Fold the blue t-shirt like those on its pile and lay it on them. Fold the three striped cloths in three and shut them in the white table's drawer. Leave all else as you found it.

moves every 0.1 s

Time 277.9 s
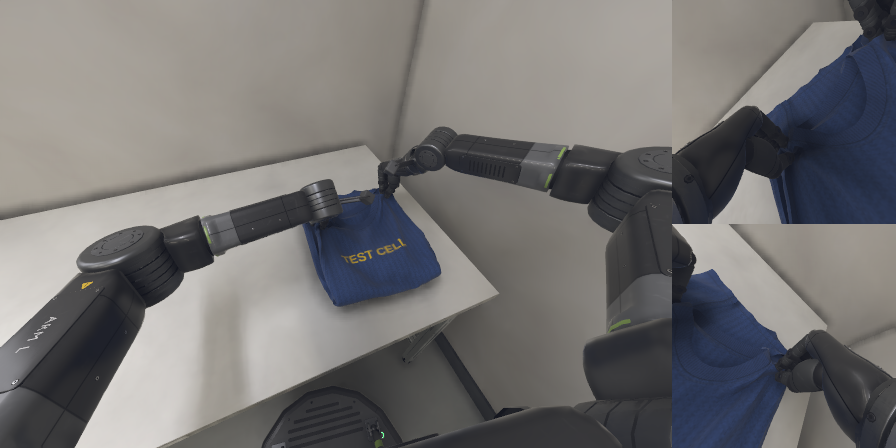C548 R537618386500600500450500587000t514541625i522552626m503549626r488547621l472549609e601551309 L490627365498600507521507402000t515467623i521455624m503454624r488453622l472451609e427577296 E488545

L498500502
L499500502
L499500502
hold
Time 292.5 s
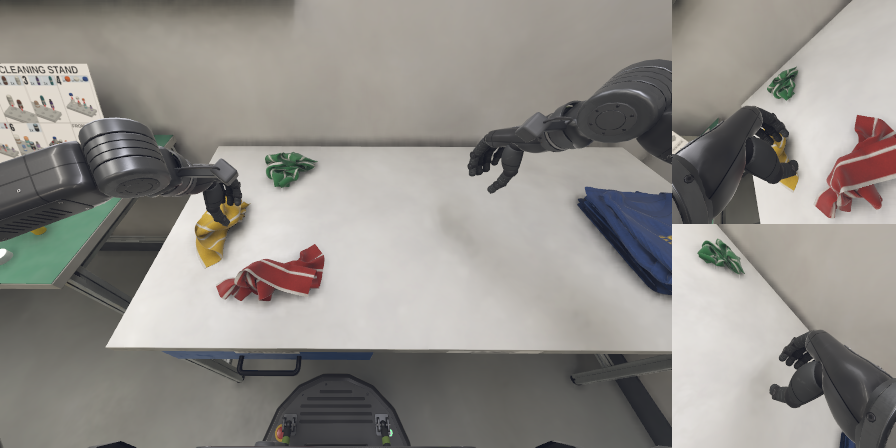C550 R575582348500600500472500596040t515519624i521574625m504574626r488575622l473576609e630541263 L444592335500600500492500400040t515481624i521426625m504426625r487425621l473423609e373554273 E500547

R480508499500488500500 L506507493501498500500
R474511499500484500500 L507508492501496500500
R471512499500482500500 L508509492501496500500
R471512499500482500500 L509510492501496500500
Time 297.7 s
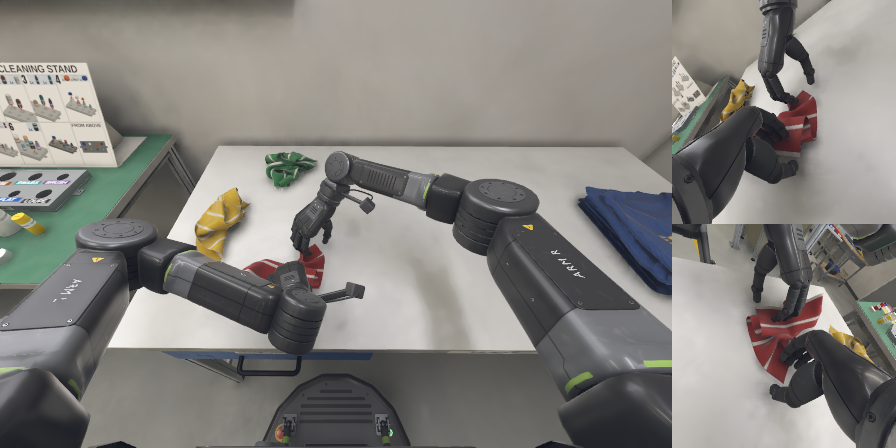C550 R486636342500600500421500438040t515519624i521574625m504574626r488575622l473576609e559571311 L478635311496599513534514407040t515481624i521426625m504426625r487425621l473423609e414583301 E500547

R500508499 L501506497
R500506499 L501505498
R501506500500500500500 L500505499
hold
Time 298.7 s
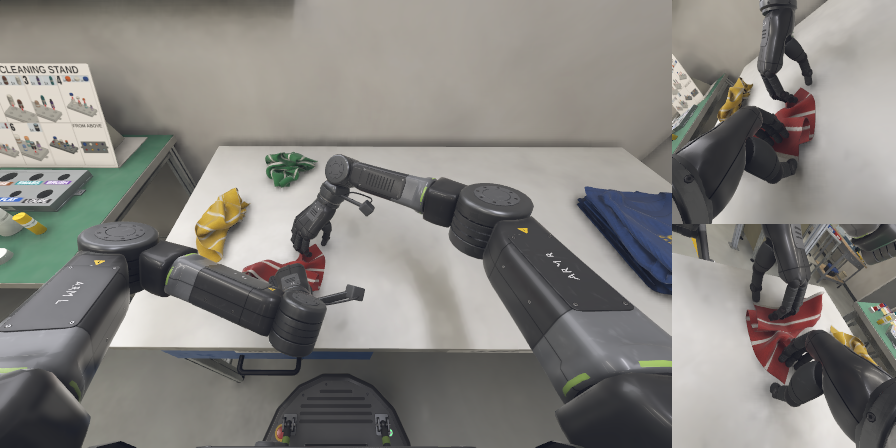C550 R485637343499600500421499438033t515523624i521571626m504571625r488572622l473572609e558573312 L478637311496599512534513407034t515478624i521428625m504429625r487428621l472426609e414584302 E500547

Rt500504500i500494500m500495500r500495500l500495500 Li500504500m500505500r500505500l500505500
Rt500504500i500495500m500496500r500495500l500495500 Li500504500m500504500r500504500l500505500
Rt500505500i500494500m500495500r500495500l500495500 Li500504500m500505500r500504500l500505500
Rt500505500i500494500m500496500r500495500l500495500 Lt500502500i500504500m500505500r500504500l500505500
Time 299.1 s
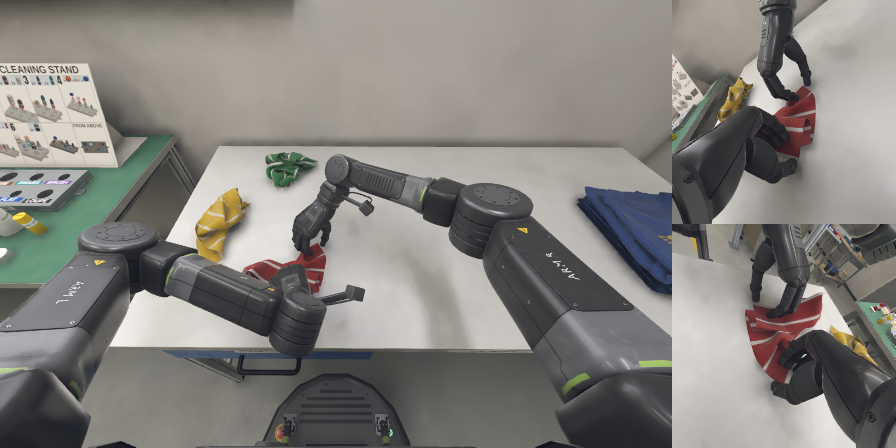C550 R485637343499600500421499438026t515525625i521566626m504566625r488566622l473567609e558573312 L478637310497599512534513407029t515477624i521433625m504434625r487433621l472432609e414584302 E500547

Rt500506500i500494500m500496500r500495500l500495500 Li500504500m500505500r500504500l500505500
Rt500506500i500494500m500496500r500495500l500495500 Lt500502501i500504500m500505500r500504500l500505500
Rt499507499i500494500m500496500r500495500l500495500 Li500504500m500505500r500504500l500505500
Rt499508499i500494500m500496500r500495500l500495500 Li500504500m500505500r500505500l500506500
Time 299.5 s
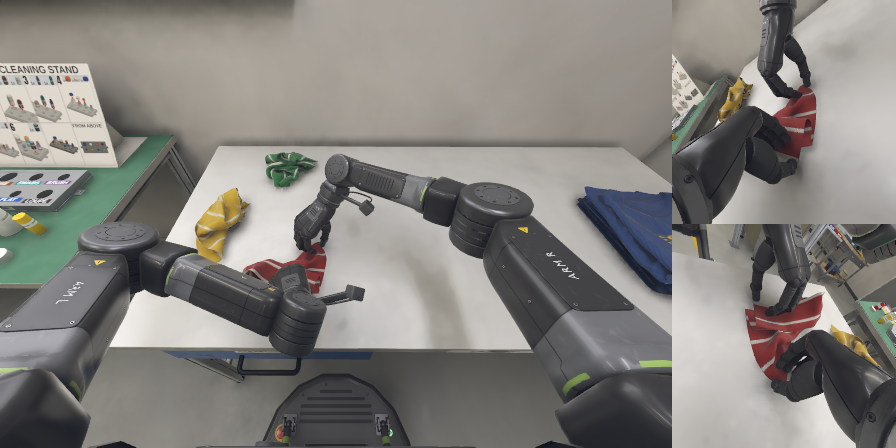C550 R486637343500600500421500438016t516528625i521559626m504560625r488560622l472561609e558572312 L478637311496599513534513407024t514478624i521438625m504440625r487438621l472438609e414584302 E500547

Rt500508499i500494500m500496500r500495500l500495500 Li500504500m500505500r500505500l500506500
Rt500505500i500499500m500496500r500495500l500495500 Li500504500m500505500r500505500l500506500
R503506500t500504500i500502500m500496500r500495500l500495500 Li500504500m500505500r500505500l501506500
Rt500505500m500496500r500495500l500495500 Li500504500m500505500r500505500l501506500
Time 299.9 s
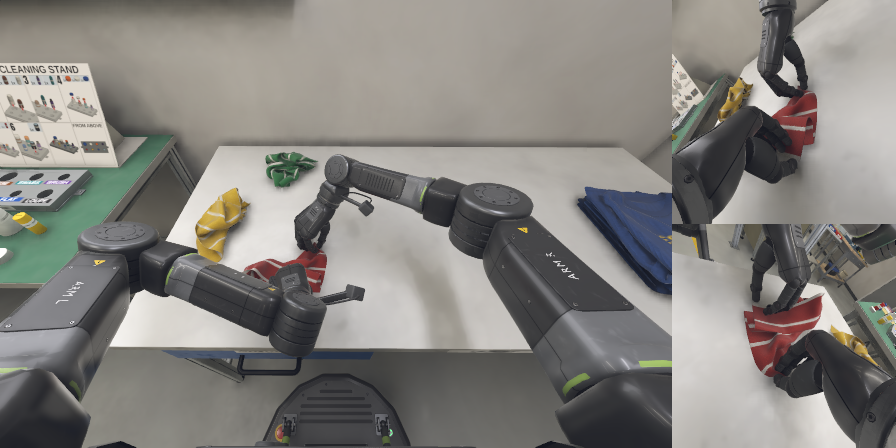C550 R486637343500600500421500438002t515537624i521553625m504554625r488552622l472553609e558573312 L479637311497599513534513407017t515478624i521443625m504448625r487445622l472447610e414584302 E500547

Rt500505500m500496500r500495500l500496500 Li500505500m500505500r500505500
Rt500505500m500496500r500496500 Li500505500m500504500r500505500
Rt500506500m500496500 L499505500i500505500r500505500
Rt500507499m500495500 Li500505499
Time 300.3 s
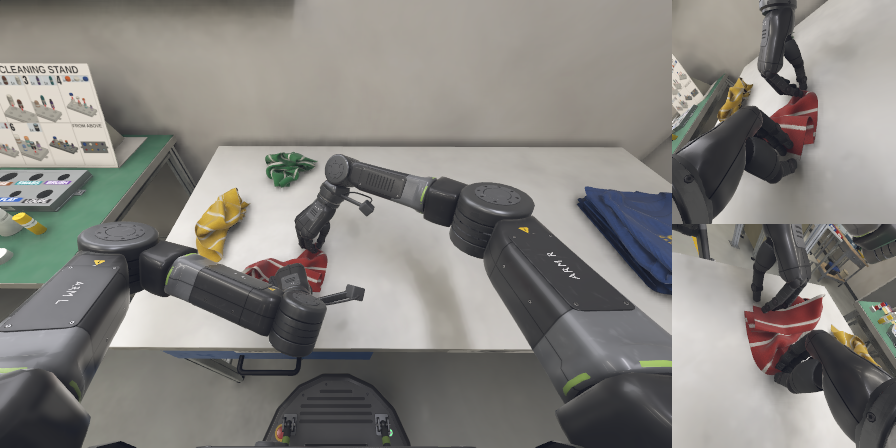C550 R486637343500600501421500438000t515539625i521555625m504551626r488547622l472549609e558572312 L478637311497599513534513407012t514478624i521449626m504453626r487452622l473451609e414584302 E500547

Rm500499500 Lt501493499i500502499m500501499
Rt501516494i500493498m500496498 Lt502483497i500506497m500504498
Rt503529487i499486495m500493496 Lt503471492i499511495m501507496
Rt505539478i499481491m501489494 Lt504464486i498516492m501509495
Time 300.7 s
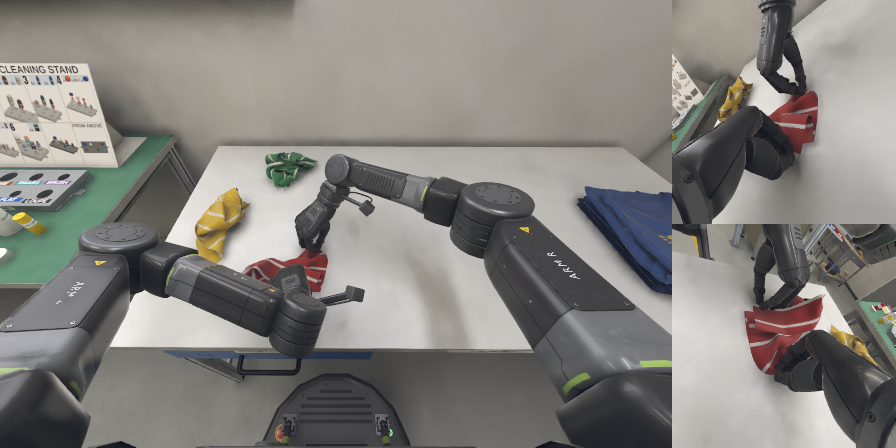C550 R486637343500600501421500438000t515541625i521554625m504551626r488547622l472549609e559572312 L478637310496599513534513407000t516464622i521454623m505457623r487453622l473451609e414584301 E500547

Li498515492
Li498517492m500505497
Lt504475488i497518491
Lt504475487i497519490
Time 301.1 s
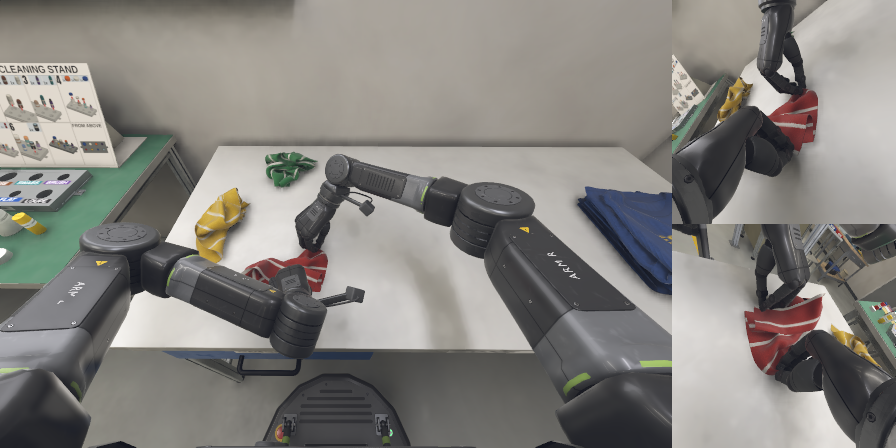C550 R486637343500600501421500438000t515542625i519554625m505551625r488547622l472549609e559572312 L478638310496599513534514407000t515460621i521453624m505458623r487453622l473451609e414584301 E500547

Lt504474487
hold
Lt504474487
hold
hold
Lt504474487
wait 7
R502502499 L501496500e501495502
R503497501499501500500 L501492499498501500500e500492503
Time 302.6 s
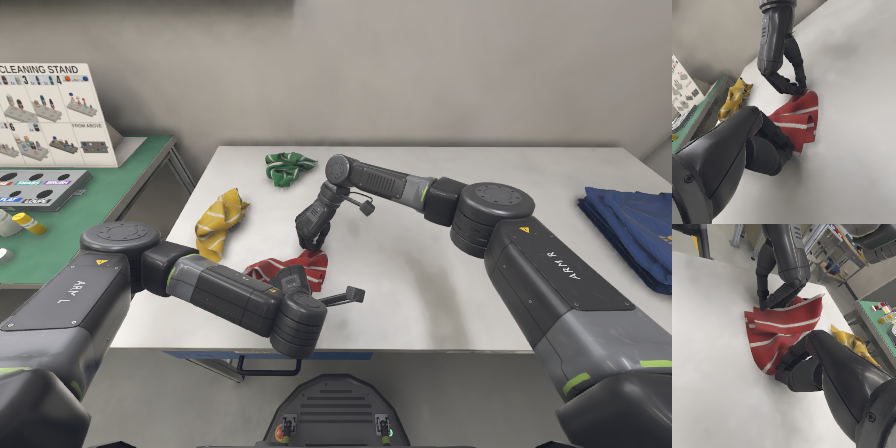C550 R486637343500600501421500438000t515542625i519554625m505551625r488547622l472549609e559573311 L478637310496599513534513407000t515459621i521453625m505458623r487453622l473451609e414584301 E500547

R504489503499503500500t505537480 L502486499497502500500e498490504
R505481504500504500500 L502481498497502499500e498484506
R505477505500504500500e507485503 L503478498497502499500e500475509
R505478505500504500500 L503480498496502499500i498516491m500501497r500496500l500497500e500472509
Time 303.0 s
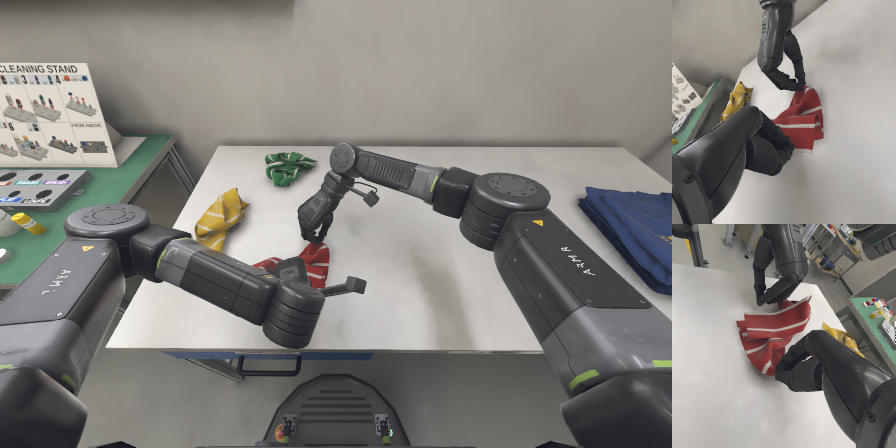C550 R488630345500600500418500443000t515542625i519554625m505551625r488547622l472549609e562568312 L479629310498600508531508405000t515459621i521453625m505458623r487453622l473451609e414577304 E500547

R505479505500504500500 L503480499496503499500l500496500e500471508
R504479505500503500500 L503480499497503499500e499470507
R504478505500503500500 L503480499497502499500t503483492i499514494m500502499e500469506
R505479505500504500500 L503480498496502499500t502491496i500509496m499500500e499470504
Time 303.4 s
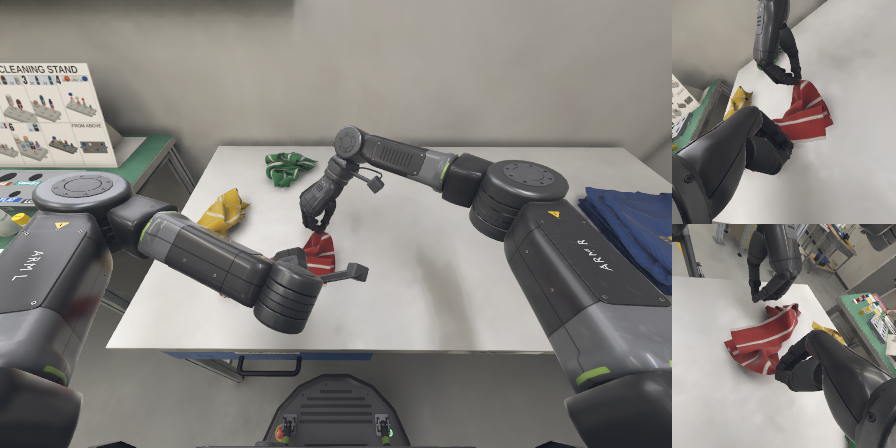C550 R490621348500600500415500447000t515542625i519554625m505551625r488547622l472549609e564563312 L480621309499600503528503404000t515457621i520450625m505455623r487449622l473447609e414564307 E500547

R505483504500503500500 L502483498497502499500t501500499i501505498m499497501e498476502
R503487502500502500500 L501488499498501499500t500508501i501500500m499495502e497481501
R501494500 L501494499t499507501
R500497500 Lm500498501
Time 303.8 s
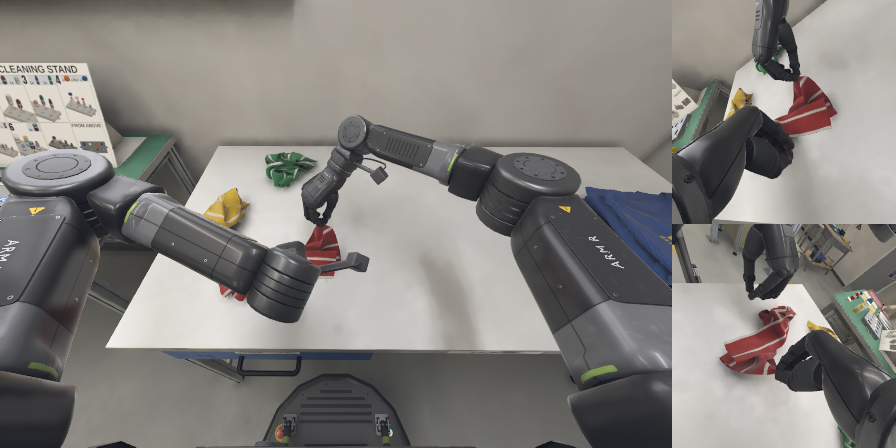C550 R491617349500600500414500450000t515543625i519554625m505551626r488547622l472549609e566561313 L481617309501600500527500404000t515464622i522450625m503450625r487449622l473447609e414556307 E500547

Lt501489497i499506497m501503499
Lt500503502i500498501m500499501
Lt500502502i500497501
Lt500502502m500498501
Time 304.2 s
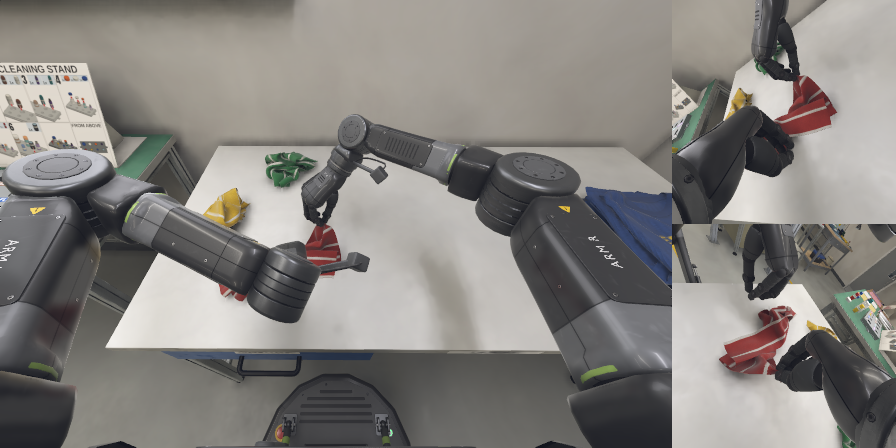C550 R491617349500600500414500450000t515543625i519554625m505551626r488547622l472549609e565560313 L481617309501600500527500404000t514465623i522449626m504450625r487449622l473447609e414556307 E500547

Lt500498501
Lt500497501
Lt501496501i499501500
Lt501495500
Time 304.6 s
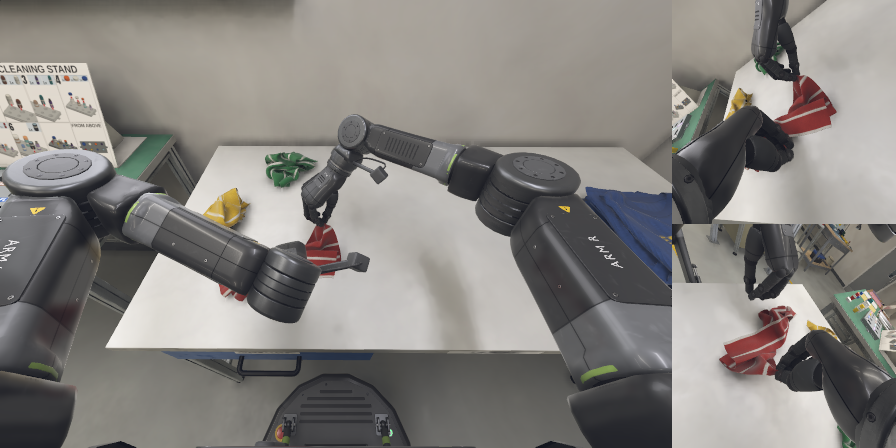C550 R491617349500600500414500450000t515543625i519554625m505551626r488547622l472549609e565561313 L481617309501600500527500404000t515461625i521449626m504449625r487449622l473447609e414556307 E500547

Lt501494498i499504498m500502499
Lt502483493i499510496m500505498
R501500499 Lt502480491i499511495m500505497r500499500
R503501503500501500500 Lt502491496i500502498m500497499r500493501l499494501e501497500
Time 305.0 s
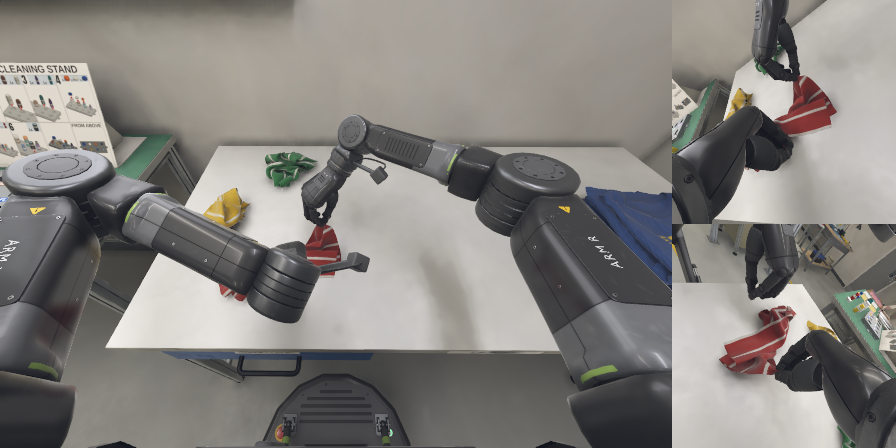C550 R491617349500600500414500450000t515543625i519554625m505551626r488547622l472549609e565561313 L481617309501600500527500404000t514457623i521449625m504451624r487449622l473447610e414556307 E500547

R506501507500503500500 L499500499t501512500i501488501m500487501r500486501l498484501e500492500
R508502511500504500500 Lt500526501i501478500m499478502r500476501l499481500e499490501
R511504515500505500500 L499501499t500526502i500478501m500478501r500482499l501483499
R512505516500506500500 L499501499i500486500r500489499l501489499e499495500
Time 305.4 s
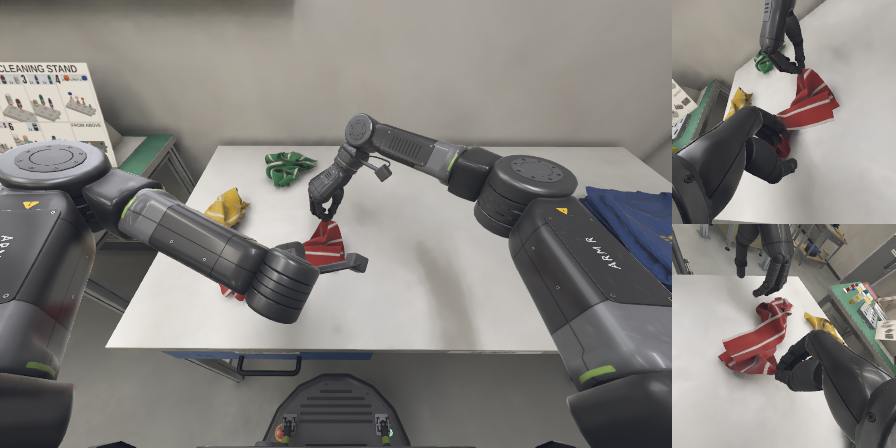C550 R495619355500600499410500456000t515543625i519554625m505551626r488547622l472549609e565562312 L480618309501600500527500404038t515480624i521427626m503428626r487425622l472425610e414553308 E500547

R512505516501506500500 L498501499t500505500i499495499l501494499
R512505516501506500500 L498501499
R512505516500506500500 L498502499
R512504517500506500500 L498501499
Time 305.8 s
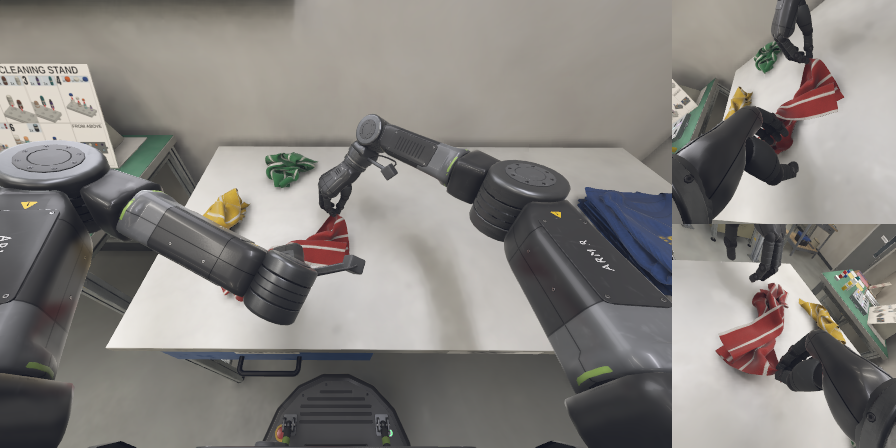C550 R500622363500600500407500464000t515543625i519554625m505551626r488547622l472549609e564563312 L479619309501600500527500404043t515483624i521424625m504424625r487423622l472421609e413553307 E500547

R512505516501506500500 L498501499
R512505516501505500500 L498501499
R511504515500505500500 L499501499
R509503512500505500500 L499500499
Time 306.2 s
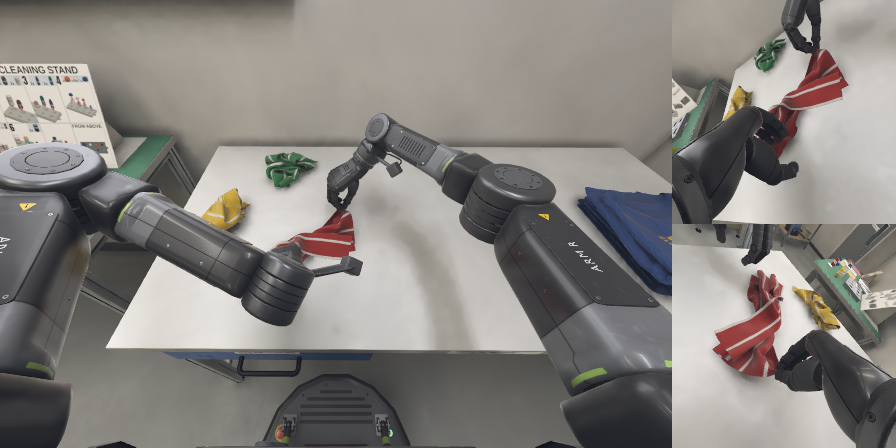C550 R504624370500600500404500472000t515543625i519554625m505551626r488547622l472549609e561565312 L479620309501600500527500404044t515483624i521424625m504424625r487423622l472421609e412554307 E500547

R507502509 L499500499
R504501504501502500500
R501499500
hold
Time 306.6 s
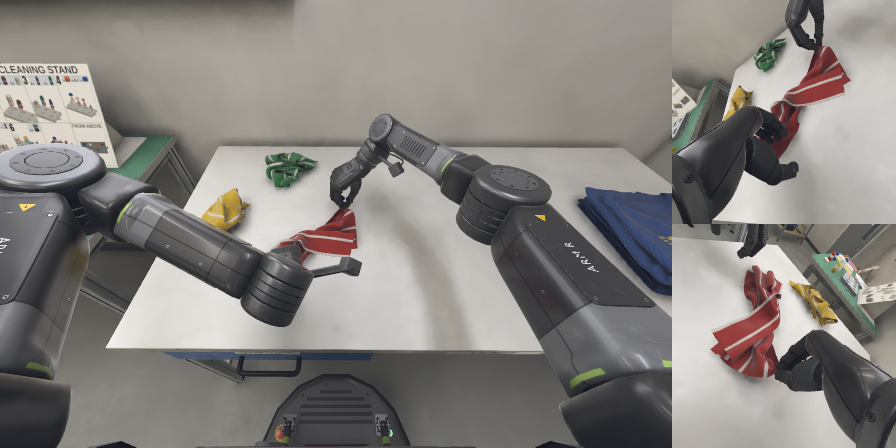C550 R506625372500600500403500474000t515543625i519554625m505551626r488547622l472549609e560565312 L478620309501600500527500404044t515483624i521424625m504424625r487423622l472421609e412554307 E500547

hold
hold
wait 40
L505500504500501500500
L510502510
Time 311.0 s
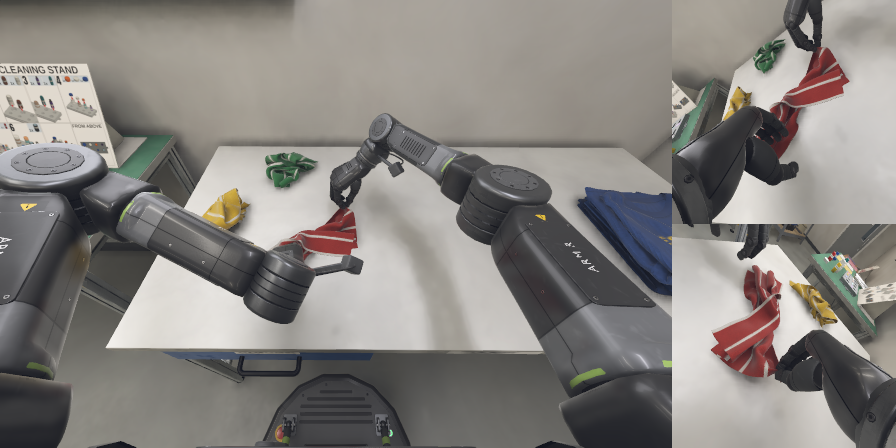C550 R506625372500600500403500474000t515543625i519554625m505551626r488547622l472549609e560565312 L480620310501600500526500403044t515483624i521424625m504424625r487423622l472421609e413554307 E500547

L516504515500502500500
L520505519500502500500
L521505521500502500500
L522505522500502500500m500499500
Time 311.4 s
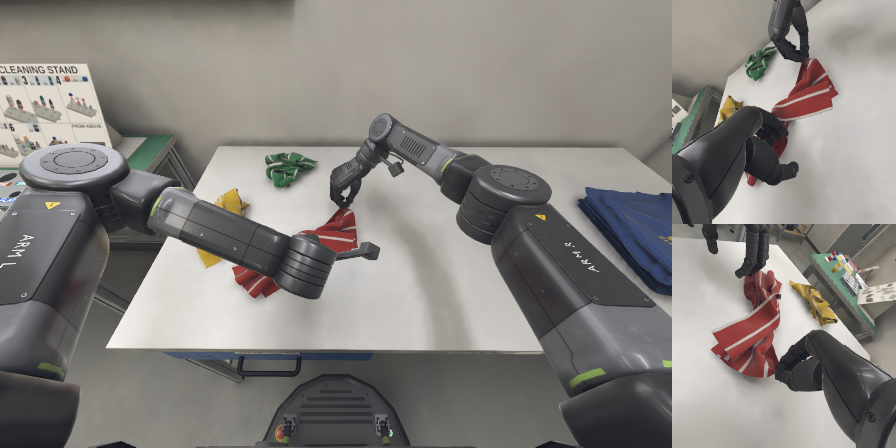C550 R506625372500600500403500474000t515543625i519554625m505551626r488547622l472549609e560565312 L488623319500600500523500403044t515483624i521424625m504424625r487423622l472421609e418555309 E500547

L522505522500502500500e517501505
L521505521501502500500e518500505
L521505521501502500500e517500505
L521505521501502500500
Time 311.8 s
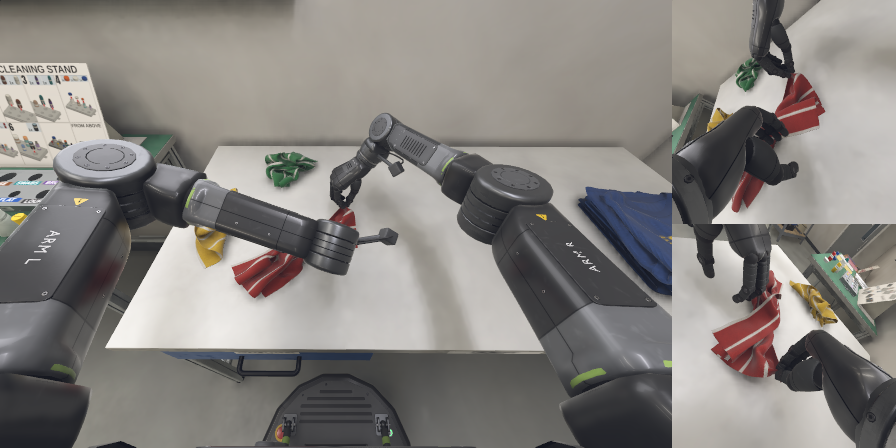C550 R506625371500600500403500474000t515543625i519554625m505551626r488547622l472549609e560565312 L496625327500600500521500402044t515483624i521424625m504423625r487423622l472421609e425555311 E500547

L521505521501502499500
L520506520500502499500
L513509514500502500500
L506512507
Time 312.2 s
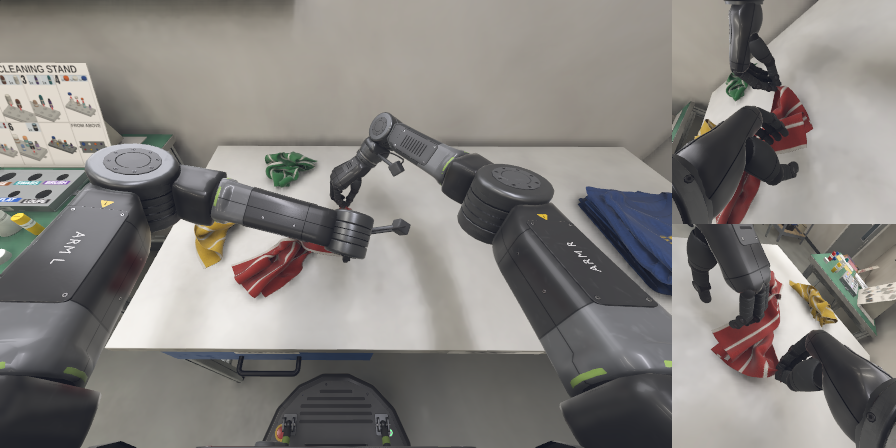C550 R506625371500600500403500474000t515543625i519554625m505551626r488547622l472549609e560565312 L504629336500600500518500402044t515483624i521424625m504423625r487423622l472421609e432557312 E500547

L502513504
L502513503
L501512502
R500499499 L500511501
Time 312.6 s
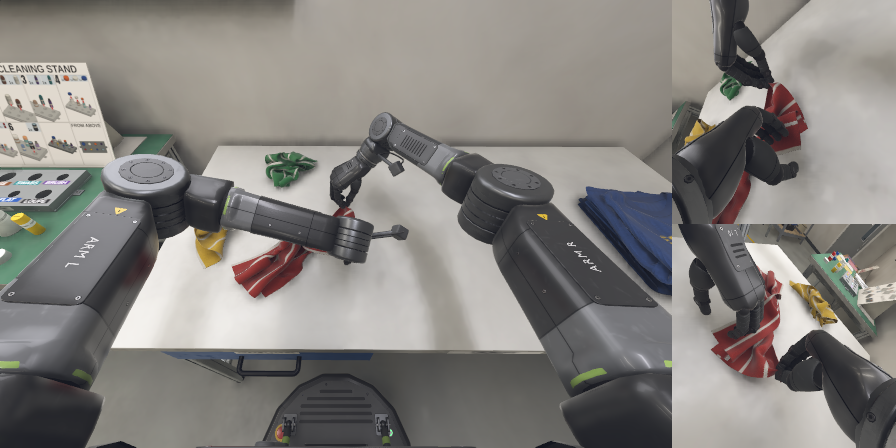C550 R506625371500600500403500474000t515543625i519554625m505551626r488547622l472549609e560565312 L504635337500600500518500402044t515483624i521424625m504423625r487423622l472421609e433561312 E500547

L500509500e502503500
L500507499
L500505499
L500504499
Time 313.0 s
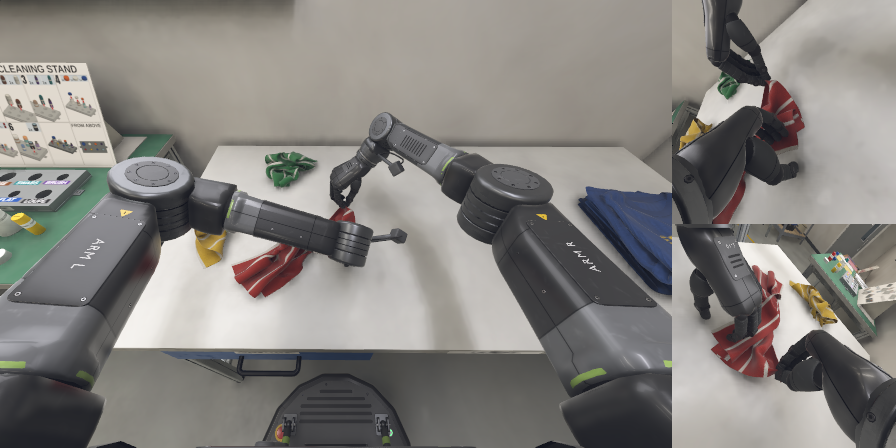C550 R506624372500600501403500474000t515543625i519554625m505551626r488547622l472549609e560565312 L505637338500600501518501402043t515483624i520425625m503424625r487423622l472421609e434563312 E500547

L499504499m501500500
Li501499501
Li501498501m501499501
L500504498
Li501497501
Lt500498501i501500501m500501501r500503500l500503500
Lt500495500i500504500m500504500r500505500l500506500
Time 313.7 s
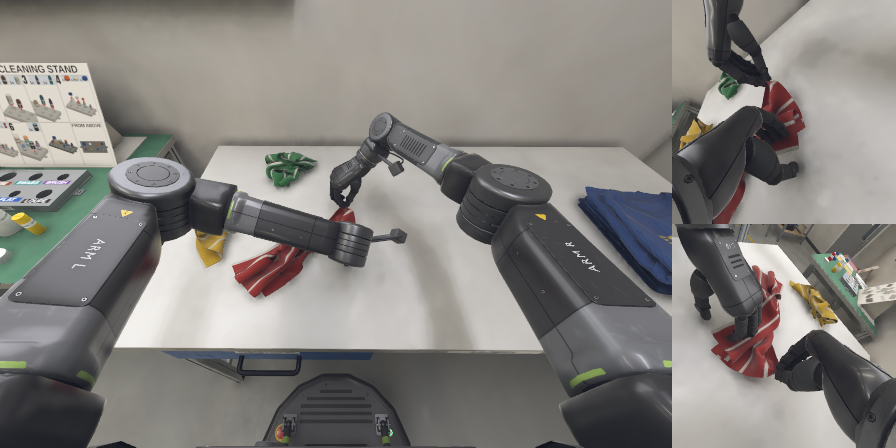C550 R506625372500600500403500474000t515543625i519554625m505551626r488547622l472549609e560565313 L505637338500600501518501402042t515482624i521426625m504425625r487424622l472422609e434563312 E500547

Lt500495500i500505500m500505500r500505500
Lt500495500i500505500m500505500r500505500l500505500
Lt500496500i500505500m500504500r500505500l500505500
Lt500496500i500505500m500504500r500506500l500505500
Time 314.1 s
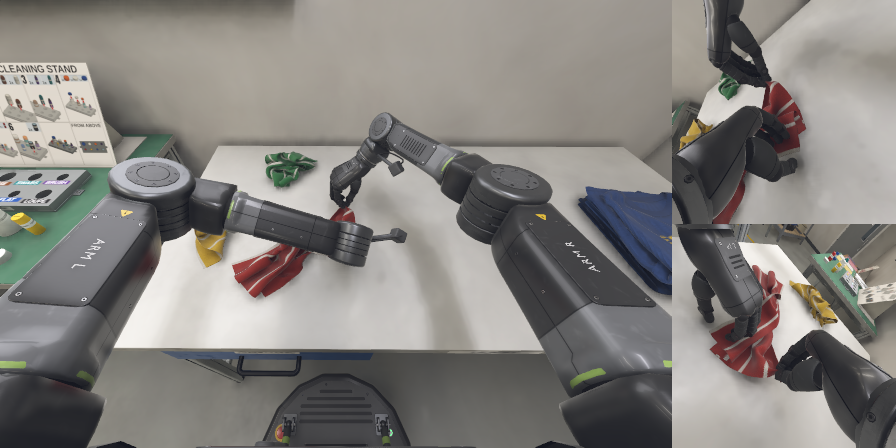C550 R506625372500600500403500474000t515543625i519554625m505551626r488547622l472549609e560565312 L505637338500600502518501402031t515476624i521430625m504430625r487431622l472429609e434563312 E500547

Lt500495500i500505500m500504500r500506500l500505500
Li500504500m500504500r500506500l500505500
Lt500495500i500504500m500504500r500506500l500505500
Lt500495500i500504500m500504500r500506500l500505500
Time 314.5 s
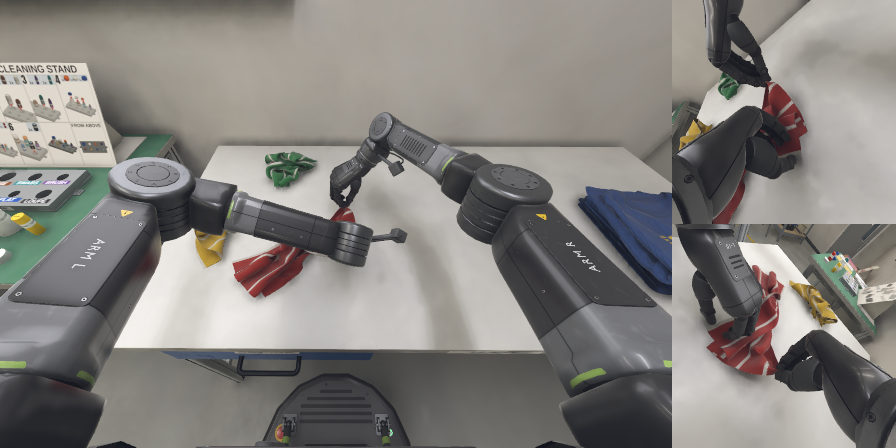C550 R506625372500600500403500474000t515543625i519554625m505551626r488547622l472549609e560565312 L505637338500600501518501402022t515472625i521434625m504434625r487438622l472435609e434563312 E500547

Lt500495500i500504500m500504500r500506500l500505500
Lt500495500i500504500m500504500r500506500l500505500
Lt500495500m500504501r500506500l500505500
Lt500495500i500503501m500504501r500506500l500505500
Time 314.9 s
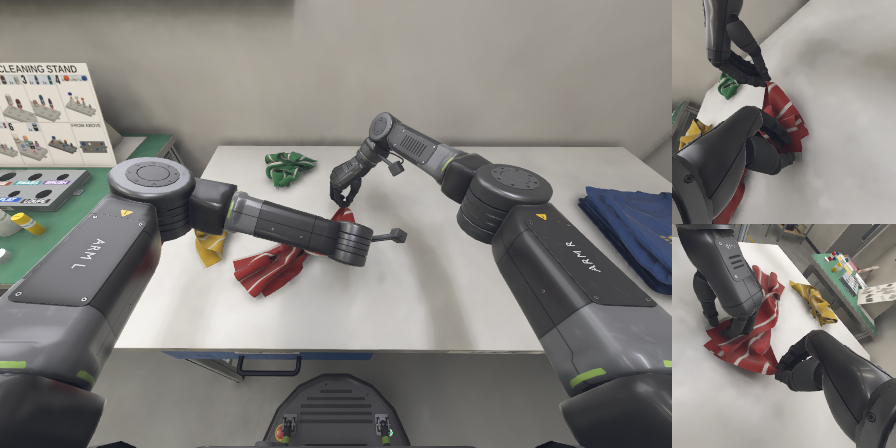C550 R506625372500600500403500474000t515543625i519554625m505551626r488547622l472549609e560565312 L505637338500600501518501402010t515465625i521440625m504440625r487446622l472442609e434563312 E500547

Lt500495500i500503501m500504501r500506500l501505500
Lt500494500i500504500m500505500r500505499l501505500
Lt500494500i500506500m500506500l500505500
Lt500493500i500505500m500506500l500504500
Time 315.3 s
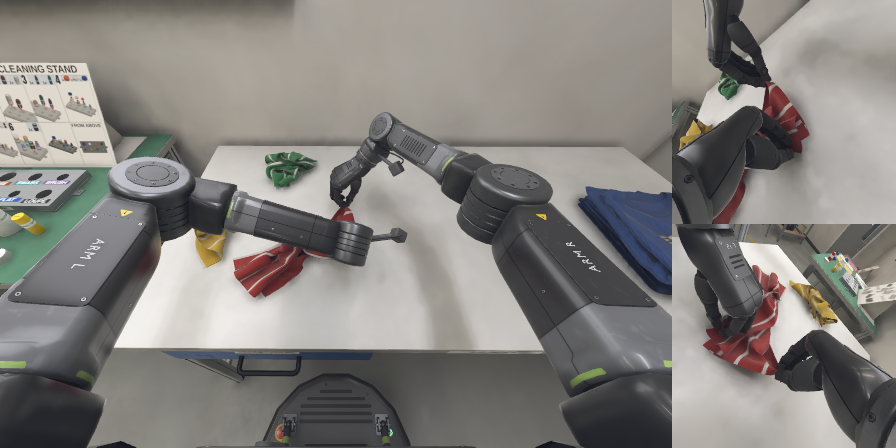C550 R506625372500600500403500474000t515543625i519554625m505551626r488547622l472549609e560565313 L505637338500600501518501402002t514461625i521443626m504446626r487453621l472449609e434563312 E500547

Lt501492499i500501499m500506500
Lm500506500
Lt503481494i500511497m500503498
Lt504468487i499518494m500506496
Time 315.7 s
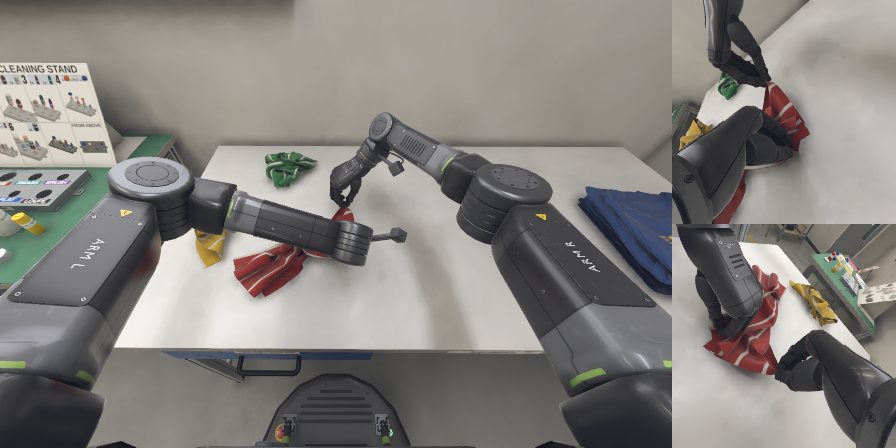C550 R506625372500600500403500474000t515543625i519554625m505551626r488547622l472549609e560565313 L505637338500600501518501402000t514458626i521444625m504450626r487453621l472451609e434563312 E500547

Lt505461479i498522491m500507495
L499505496499500500500i498521490
L500505495m501508495
L500505494
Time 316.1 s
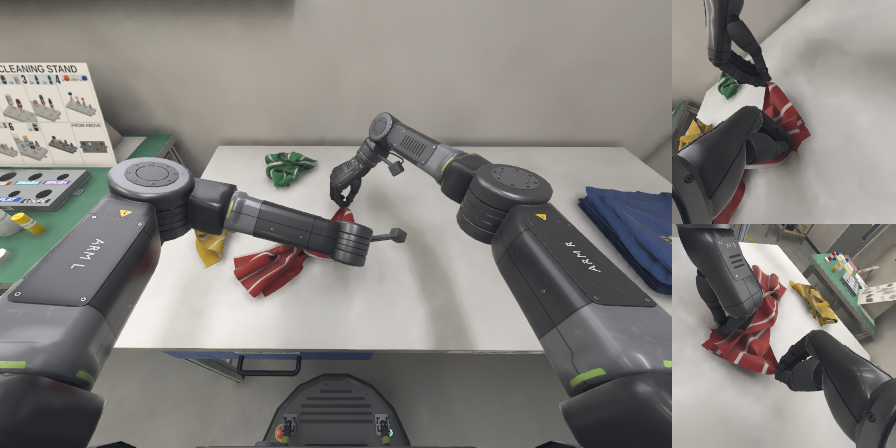C550 R506625372500600500403500474000t515543625i519554625m505551626r488547622l472549609e560565312 L505637338501600501518501402000t513447623i522447626m503451624r487453621l472451609e434563312 E500547

L500505493t507469482
L500505493
L500505494
L499505494
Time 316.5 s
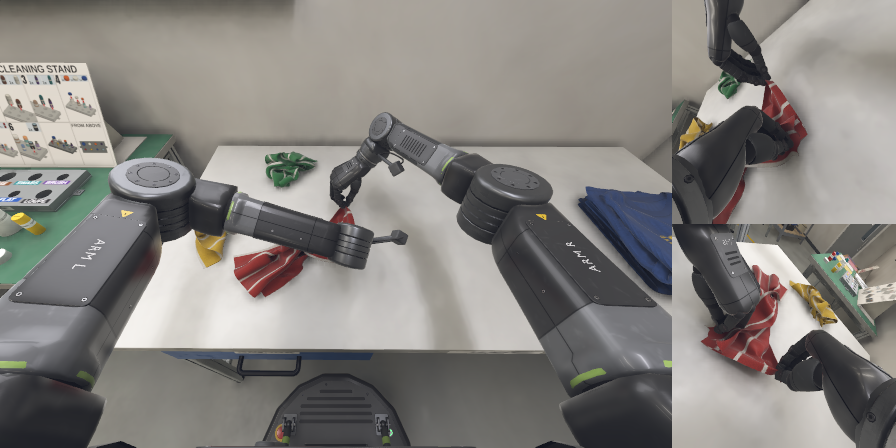C550 R506625372500600500403500474000t515543625i519554625m505551626r488547622l472549609e560565312 L505637337501600501518501402000t513447622i521447626m502451624r487453621l472451609e434563312 E500547

L500505493
L500505493
L500505493
L500505493
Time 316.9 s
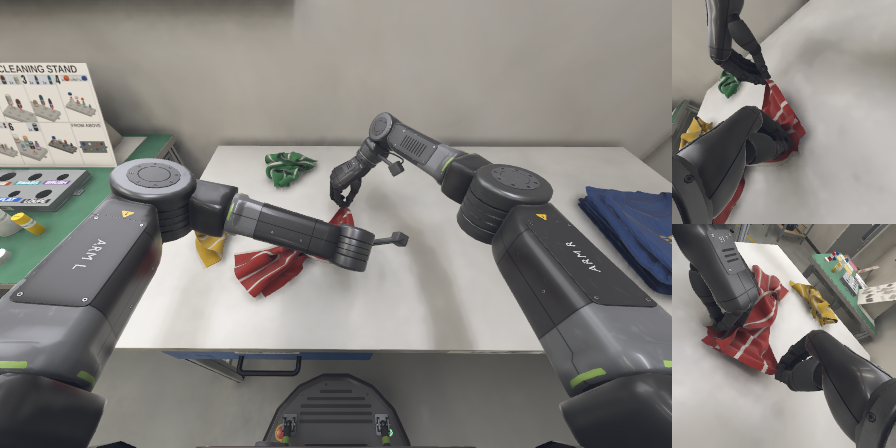C550 R506625371500600500403500474000t515543625i519554625m505551626r488547622l472549609e560565312 L505637336501600501518501402000t513447622i521447626m502451624r487453621l472451609e434563312 E500547

L500505493
L500505493
L500505493
hold
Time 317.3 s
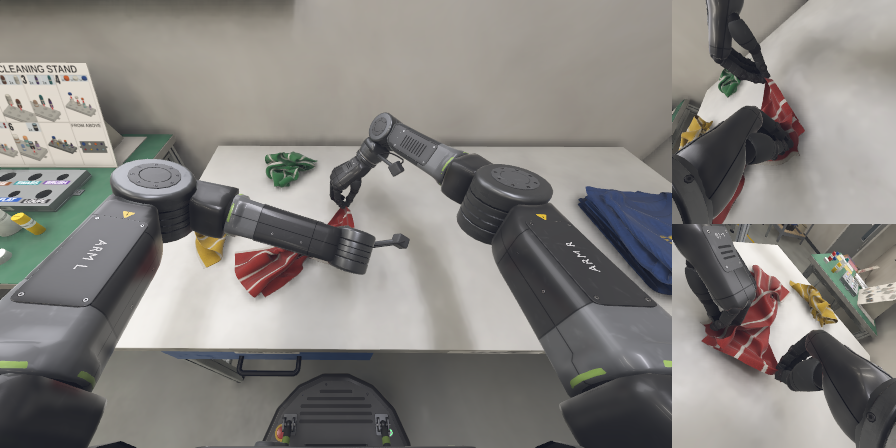C550 R506625371500600500403500474000t515543625i519554625m505551626r488547622l472549609e560565312 L505637335501600501518501402000t513447622i521447626m502451624r487453621l472451609e435563312 E500547

hold
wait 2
L498501495
L497496493499501501500
L496489493499502500500
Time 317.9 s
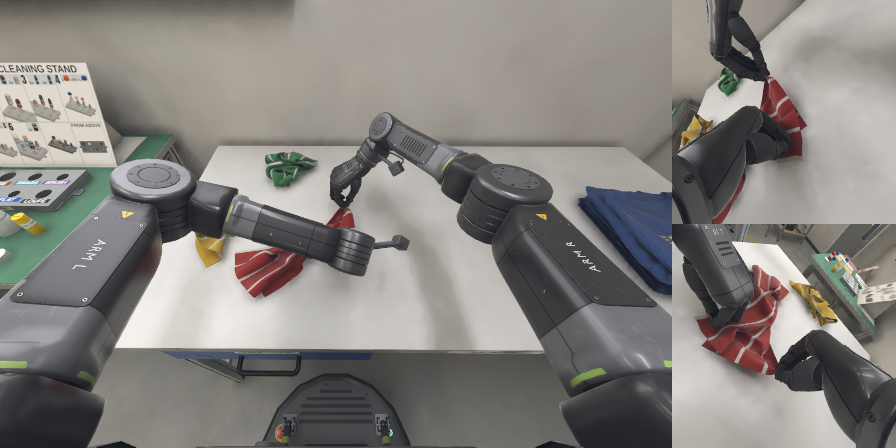C550 R506625372500600500403500474000t515543625i519554625m505551626r488547622l472549609e560565312 L505637333500600500517500402000t513447622i521447626m502451624r487453621l472451609e434563312 E500547

L496483493500502500500
L496482492500502500500e494486500
L496481492500503500500
L496481492t502508502i500501500m502499501r500496500l500497500
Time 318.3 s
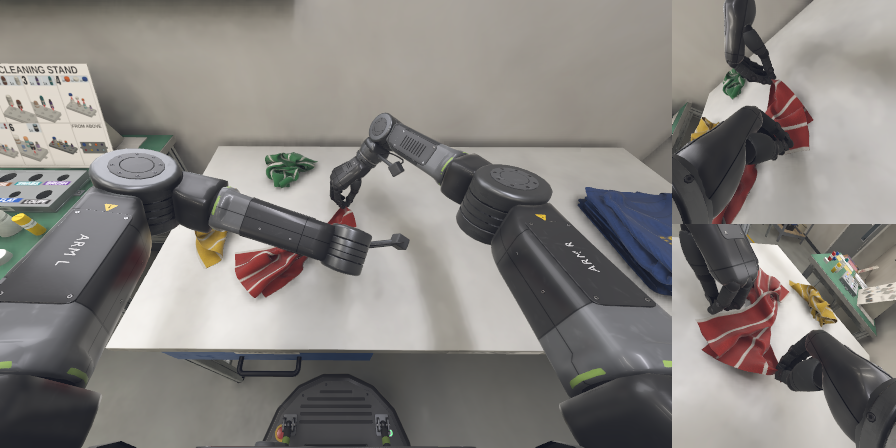C550 R506625372500600501403500474000t515543625i519554625m505551626r488547622l472549609e560565312 L504631331500600500514500401000t513447622i521447626m502451624r487453621l472451609e431558312 E500547

L495482492500502500500t501510501m501498501l500496500
L495482492500502500500t501509500i500501500
L496482493500503500500t500499498i500506498m500500501
L497485494t500501499i500504499m500499501
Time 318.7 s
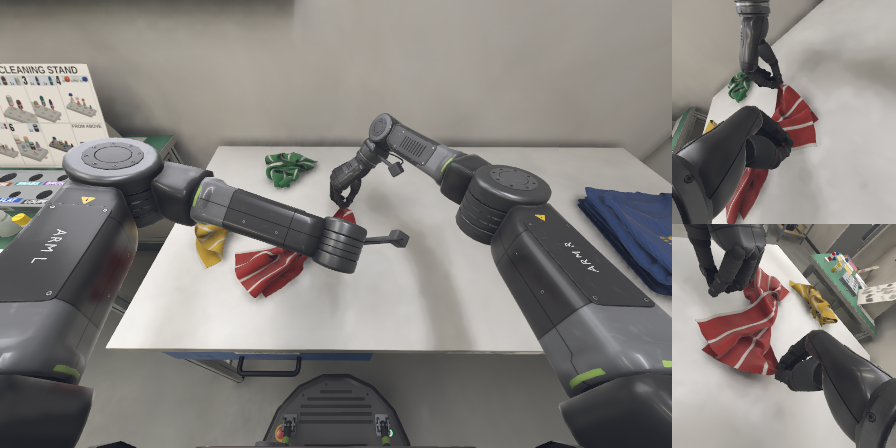C550 R506625372500600500403500474000t515543625i519554625m505551626r488547622l472549609e560565312 L501623328501600500510500401000t514453622i522446626m504451624r487449621l472447609e428554311 E500547

L498489495t500501500i500503499
L499494497m499498501
L500497499500501500500
L500499499
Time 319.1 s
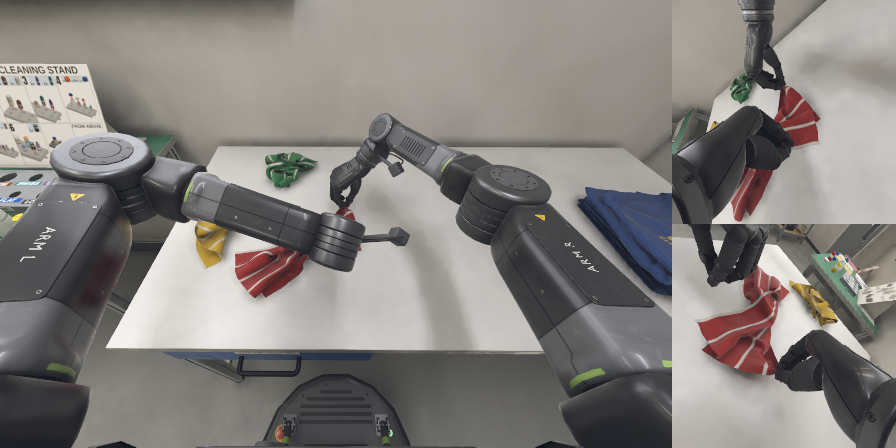C550 R506625372500600500403500474000t515543625i519554625m505551626r488547622l472549609e560565312 L501620326500600500509500400000t514454622i523447626m503452625r487449621l472447609e427553311 E500547

Li500502500
Lt500501500
Lm500498501
L499500499
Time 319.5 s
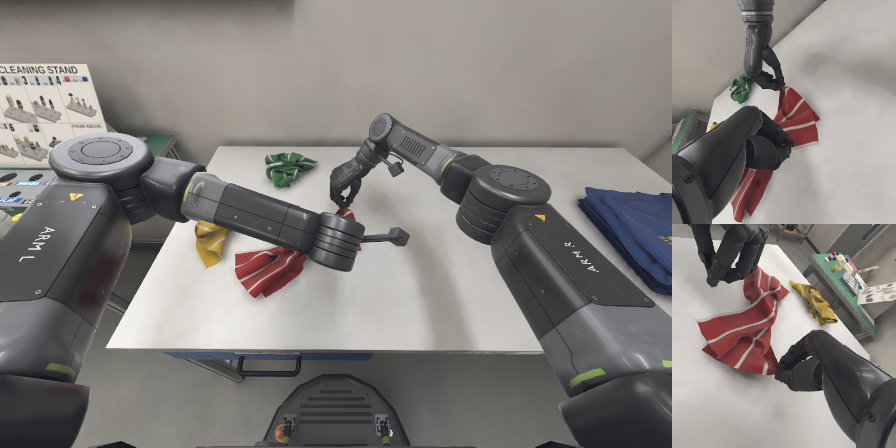C550 R506625372500600500403500474000t515543625i519554625m505551626r488547622l472549609e560565312 L501620326501600500509500400000t514454622i523447626m503451625r487449621l472447609e427553311 E500547

hold
hold
hold
hold
Lm500499500
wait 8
Lm501500500
hold
hold
hold
hold
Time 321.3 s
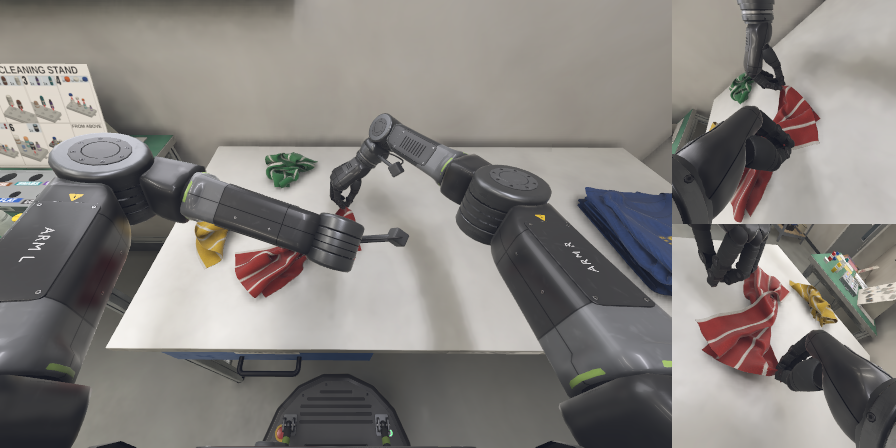C550 R506625372500600500403500474000t515543625i519554625m505551626r488547622l472549609e560565312 L501620326501600500509500400000t514455622i523448626m504450625r487449621l472447609e426553311 E500547

Lt500499500
hold
hold
hold
Lm500501499
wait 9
Li499501499
hold
hold
hold
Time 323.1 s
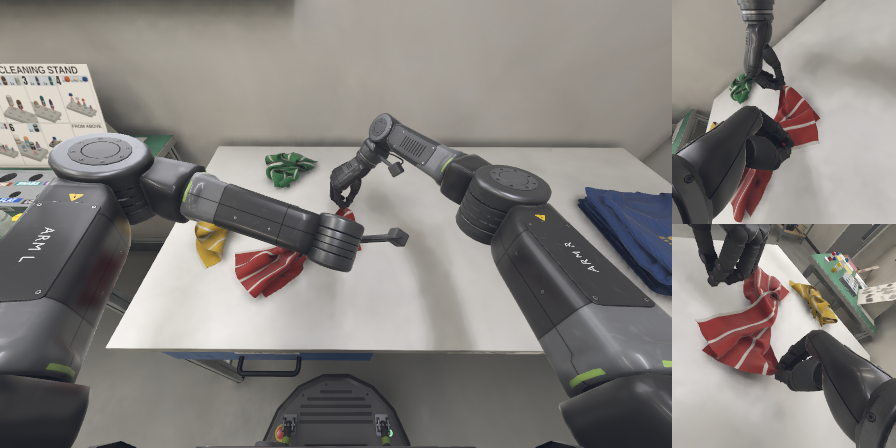C550 R506625372500600500403500474000t515543625i519554625m505551626r488547622l472549609e560565312 L501620326501600500509500400000t514455622i523447626m504450625r487449621l472447609e426553311 E500547

Li500502500
hold
hold
L500500500500499500500t500505500i500496501m499496501r500495501l499496501
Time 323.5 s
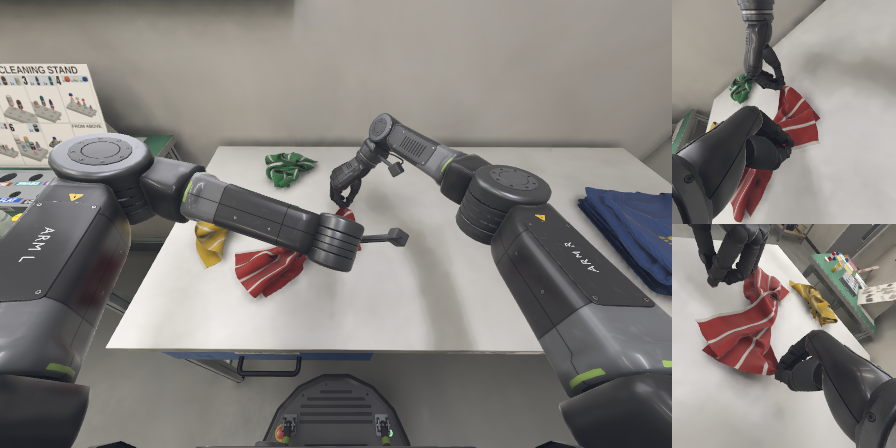C550 R506625372500600500403500474000t515543625i519554625m505551626r488547622l472549609e560565312 L501620326501600500509500400000t514455622i523447627m504450625r487449621l472447609e426553311 E500547

L501501502500498500500t500518501i501488501m499485501r500488501l499487501
L502503504500497500500t500527501i500480500m498474502r500478501l500478500e506500501
L503505505500496500500t500523501i500482500m501483500r501484500l501481499
L503506505500495500500i499486499m501489499r501491499
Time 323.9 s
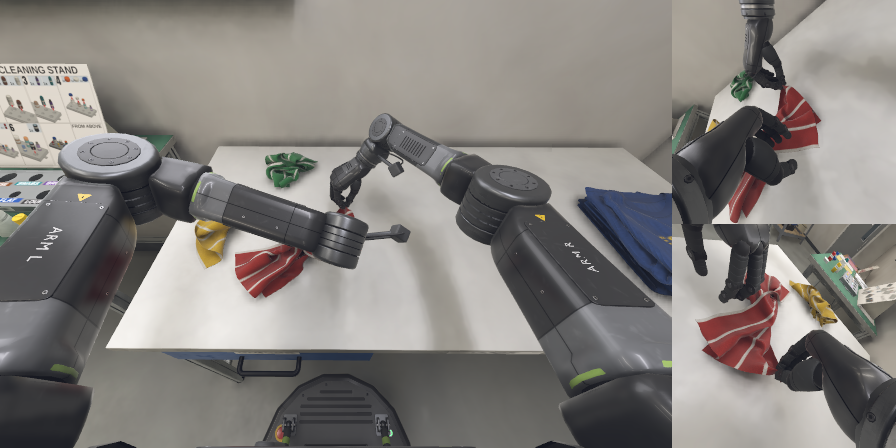C550 R506625372500600500403500474000t515543625i519554625m505551626r488547622l472549609e560565312 L502622329500600500514500401039t514481624i523427628m503427626r488428622l472425610e428553312 E500547

L503506505500495500500i499493498r500494499l501495499
L503506506500496500500t500501500i499498498
L503506506500496500500
L503506506500495500500i499500500
